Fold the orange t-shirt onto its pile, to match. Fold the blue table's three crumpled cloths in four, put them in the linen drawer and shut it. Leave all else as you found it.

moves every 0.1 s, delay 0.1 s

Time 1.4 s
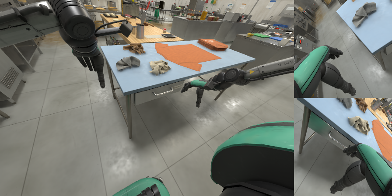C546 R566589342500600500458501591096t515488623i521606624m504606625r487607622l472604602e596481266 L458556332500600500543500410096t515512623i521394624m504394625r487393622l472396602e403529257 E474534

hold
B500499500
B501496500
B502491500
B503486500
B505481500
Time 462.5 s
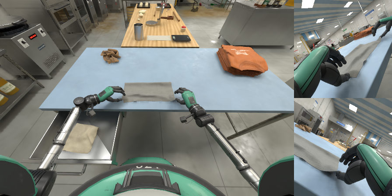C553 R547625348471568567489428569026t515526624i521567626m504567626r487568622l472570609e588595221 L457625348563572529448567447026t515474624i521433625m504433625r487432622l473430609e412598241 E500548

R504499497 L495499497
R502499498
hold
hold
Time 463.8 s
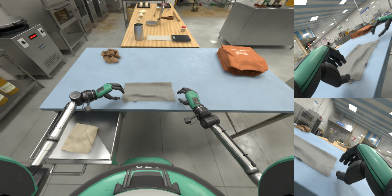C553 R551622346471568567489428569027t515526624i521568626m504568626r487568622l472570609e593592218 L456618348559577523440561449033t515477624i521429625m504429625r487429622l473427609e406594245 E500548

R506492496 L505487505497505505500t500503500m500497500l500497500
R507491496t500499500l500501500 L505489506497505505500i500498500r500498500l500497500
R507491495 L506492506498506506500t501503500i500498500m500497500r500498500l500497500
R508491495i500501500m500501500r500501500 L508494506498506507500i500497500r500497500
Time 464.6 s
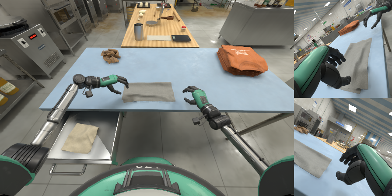C553 R557615342471568567489428569029t515525624i521569626m504569626r487570622l472572609e598588214 L462612353547588510423546456044t515483624i521424625m504424625r487423622l473421609e404588258 E500548

R509488497502499500500 L523497509500507508500t500503500i500497500m500497500r500498500l500498500
R509488497503498499500 L525496509500507508500r500498500l500498500
R509489498503499499500 L526497509500507508500t500503500i500497500m500497500r500497500l500497500
R509489498503499500500t500499500i500501500r500501500 L526498509499507508500
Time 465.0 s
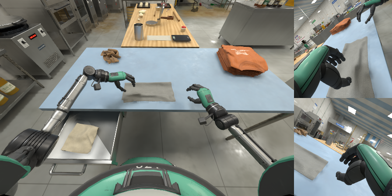C553 R561609341471567569487426566030t515524624i521569626m504570626r487570622l472572609e603582213 L472611357537593505413536465051t515486624i521420625m504420625r487420622l473418609e410584271 E500548

R509489497503499500500 L526498508499507508500t500503500i500497500m500498500r500497500l499497500
R509488497503499500500l500501500 L526497508500507508500m500498500
R509489498503499500500 L525498508500507508500t500502500i500498500m500497500r500498500l500498500
R509489498503499500500 L523499507500507508500t500502500i500498500r500498500
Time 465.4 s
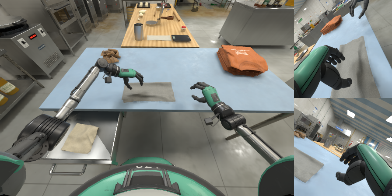C553 R564604340470564571486423563032t515524624i521570626m504570626r487571622l472573609e608577212 L483610360525597500406525475057t515489624i521417625m504418625r487417622l472414609e419580281 E500548

R508489498502499500500 L520500506500506507500l500499500
R507489499502499500500t500499500i500501500m500501500r500501500 L518502505501506507500
R507490499502499499500 L517505505501506506500
R508491499503499499500 L516509505501506506500
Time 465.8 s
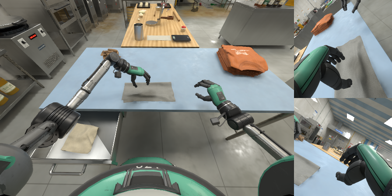C553 R568600339469561572485421560032t515523624i521571626m504570626r487571622l472573609e611572212 L491611362515599499402514484060t515490624i521416625m504416625r487415622l472413609e427575288 E500548

R507491499 L514511504501506505500
R506492499502499500500l500501500 L513512504502505505500
R505491499502499500500e508488502 L511513503501505505500
R505493499502499500500e507489502 L510512502501504504500
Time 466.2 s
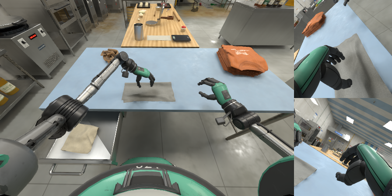C553 R571596339468559574483420557033t515523624i521571626m504571626r487572622l472573609e614568212 L497616364507600499401507492060t515490624i521416625m504416625r487415622l472413609e434572291 E500548

R504494500 L509511502501504503500
R504495499501500500500 L508509502501503503500
R503495499 L506508501501502503500
R502496500501499500500 L505505501501502502500
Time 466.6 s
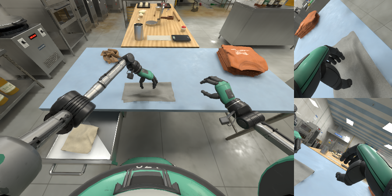C553 R572594338468558575483418555033t515523624i521571626m504571626r487572622l472574609e615565212 L500621365502600500400502498060t515490624i521416625m504416625r487415622l472413609e440570293 E500548

R501498500
R500500500500500500500
R500500500
hold
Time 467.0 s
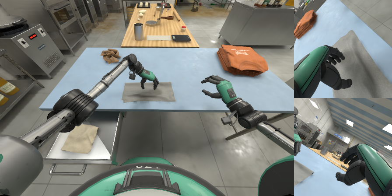C553 R573593338467557575483418555033t515523624i521571626m504571626r487572622l472574609e616565212 L501622365500600500400500499060t515490624i521416625m504416625r487415622l472413609e441570293 E500548

L500500500
L500502500
L500503500
L500504500
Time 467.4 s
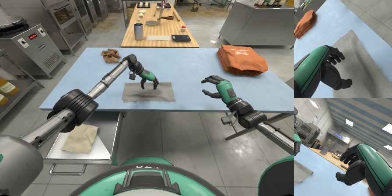C553 R573593339467557575483418555033t515523624i521571626m504571626r487572622l472574609e616565212 L501622365500600500400500499060t515490624i521416625m504416625r487415622l472413609e441570293 E500548

L499506500
L499508500
L499508500
L499508500
